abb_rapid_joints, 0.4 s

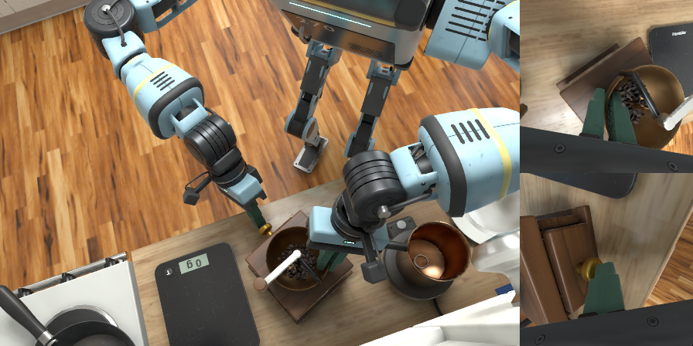R joints 125 24 -98 96 -93 50 -86, 570 26 956, 30 50 -81, -23 -79 -57, 0. L joints -26 144 61 98 100 -62 80, 602 185 1051, 41 -10 -91, 34 -91 25, 7. Torso joints 390. Camera 713 203 1739, -28 -26 -92, -45 89 -12
T_ROB_R: MoveAbsJ [124.7,23.7,-97.8,95.7,-93.5,49.7,-85.9], vmax, fine, tool0;
T_ROB_R: g_MoveTo 0.0;
T_ROB_L: MoveAbsJ [-26.3,143.6,60.6,97.6,99.9,-61.9,80.4], vmax, fine, tool0;
T_ROB_L: g_MoveTo 6.7;
Set_torso [390.4];

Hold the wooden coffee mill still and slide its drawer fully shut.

T_ROB_R: MoveAbsJ [125.7,30.6,-97.3,102.9,-93.5,50.4,-85.8], vmax, fine, tool0;
T_ROB_L: MoveAbsJ [-26.3,143.3,60.8,97.9,100.0,-61.5,80.0], vmax, fine, tool0;
T_ROB_L: g_MoveTo 29.7;
